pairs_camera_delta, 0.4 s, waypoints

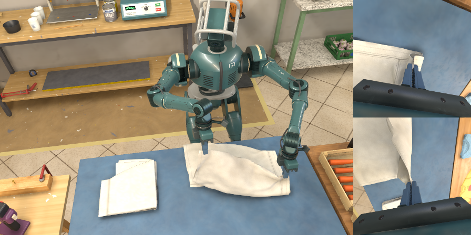R 120 141 1258, 9 86 51, 19 48 -85, 2. L 501 265 1374, 8 81 58, 6 57 -82, 3. Base. Camera 1289, -6 -70 -72

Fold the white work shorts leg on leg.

R: position x=+0 y=+3 z=-1 rotation rx=+0.3 ry=+0.0 rz=+0.0 grip=-2 | L: position x=+0 y=+3 z=+0 rotation rx=+0.2 ry=+0.0 rz=+0.0 grip=+1 | base forward=+2 left=+0 turn_left=+0.0
